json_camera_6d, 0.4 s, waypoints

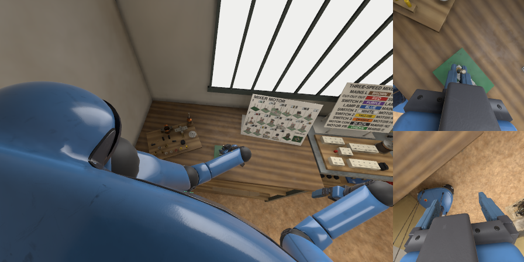R 592 318 650, 0 53 85, 87 42 -27, 94. L 167 128 930, -31 6 95, 83 -47 30, 12. Base. Head 30 58. Camera 922, 0 -53 -85
{"right": {"position": [0.592, 0.318, 0.650], "rotation": [0.500, -0.734, 0.460, 0.866, 0.424, -0.265], "gripper": 0.094}, "left": {"position": [0.167, 0.128, 0.930], "rotation": [-0.460, -0.883, -0.094, 0.834, -0.466, 0.296], "gripper": 0.012}, "base": [0.000, 0.000, 0.000], "head": [0.523, 1.012]}

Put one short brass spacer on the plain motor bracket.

{"right": {"position": [0.592, 0.318, 0.650], "rotation": [0.500, -0.734, 0.460, 0.866, 0.423, -0.265], "gripper": 0.094}, "left": {"position": [0.167, 0.139, 0.947], "rotation": [-0.465, -0.881, -0.090, 0.834, -0.470, 0.289], "gripper": 0.022}, "base": [0.000, 0.000, 0.000], "head": [0.523, 1.012]}
